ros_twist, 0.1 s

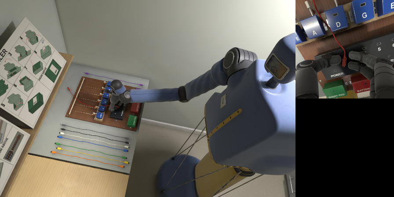R 688 -344 46, -1 0 -100, -49 -87 1, 19, tips 0 -21 159, 15 20 160, -15 20 160. Base. Camera 615 561 1557, -9 -55 -83, -99 -3 12

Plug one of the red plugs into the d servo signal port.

twist: {linear: {x: -0.010, y: 0.004, z: -0.018}, angular: {x: 0.00, y: 0.00, z: 0.00}}
gripper: {position: 0.019}
thumb: {thumb_x: 0.000, thumb_y: 0.000, thumb_z: 0.000}
index: {index_x: 0.000, index_y: 0.000, index_z: 0.000}
middle: {middle_x: 0.000, middle_y: 0.000, middle_z: 0.000}
cmd_vel: {linear: {x: 0.000, y: 0.000}, angular: {z: 0.00}}
